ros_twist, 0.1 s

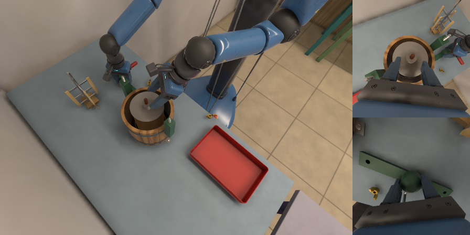R 524 -256 34, -1 0 -100, 58 -82 0, 51. L 563 18 241, 45 -35 -82, -61 -79 0, 55. Base. Camera 749 263 739, -33 -25 -91, -68 73 5

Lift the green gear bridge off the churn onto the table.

right_twist: {linear: {x: 0.000, y: 0.000, z: 0.000}, angular: {x: 0.00, y: 0.00, z: 0.00}}
right_gripper: {position: 0.041}
left_twist: {linear: {x: 0.027, y: -0.022, z: -0.047}, angular: {x: 0.00, y: 0.00, z: 0.00}}
left_gripper: {position: 0.055}
cmd_vel: {linear: {x: 0.000, y: 0.000}, angular: {z: 0.00}}
